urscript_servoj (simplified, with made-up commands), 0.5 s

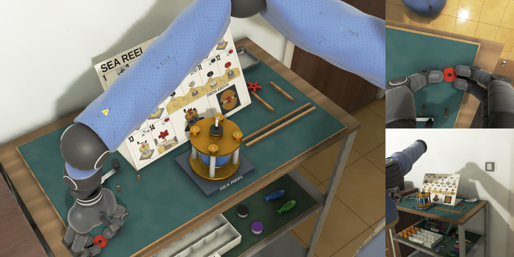R joints 105 -13 -114 88 -63 16 103, 644 314 12, 0 0 -100, 3 100 0, 23, tips 0 -25 159, 15 21 161, -15 20 160. Torso joints 674. Base. Camera 54 594 1039, 49 -49 -72, -70 -72 1
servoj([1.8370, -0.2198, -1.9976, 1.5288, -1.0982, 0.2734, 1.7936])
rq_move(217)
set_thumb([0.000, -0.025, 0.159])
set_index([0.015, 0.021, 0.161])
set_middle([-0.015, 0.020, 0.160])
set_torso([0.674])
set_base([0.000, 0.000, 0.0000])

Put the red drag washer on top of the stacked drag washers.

servoj([1.8438, -0.2168, -1.9905, 1.5330, -1.1038, 0.2782, 1.7946])
rq_move(242)
set_thumb([0.000, -0.022, 0.158])
set_index([0.015, 0.018, 0.159])
set_middle([-0.015, 0.018, 0.159])
set_base([0.000, 0.000, 0.0001])
